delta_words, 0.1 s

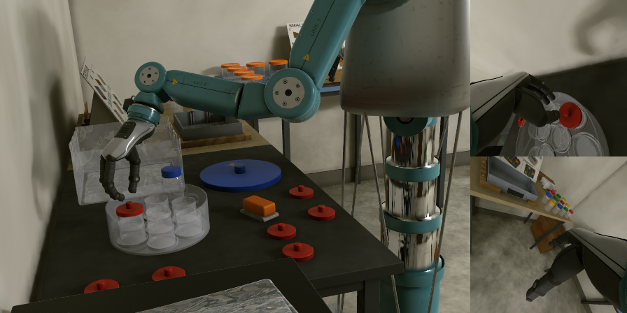R 362 320 1789, 0 100 0, -83 0 56, 96, tips 15 -12 123, 21 106 124, 4 106 125. L -241 368 972, 0 100 0, 56 0 83, 24, tips 15 -28 124, 24 -66 125, 6 -67 125. Base. Camera 1262, -2 31 95, 100 6 0

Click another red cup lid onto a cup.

R near 1 L left 1 up 11 near 47 cw 7 open 2t500502501i500499500m500499500
